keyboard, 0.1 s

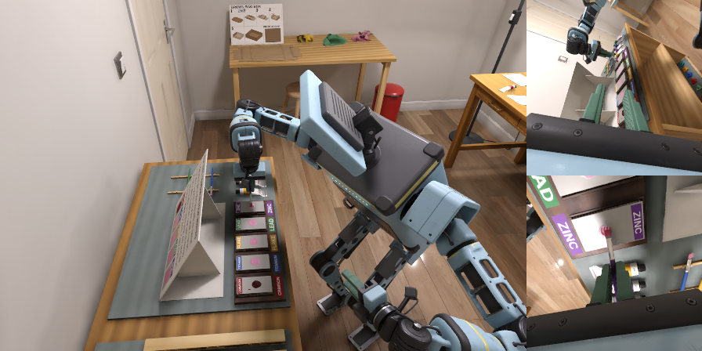R -60 875 1011, -2 98 19, -100 0 -7, 8. L 209 780 538, -42 21 88, 22 97 -12, 28. Base. Camera 972, -1 63 78, 100 1 0

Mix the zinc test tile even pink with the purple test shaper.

R> d3 w1 x1
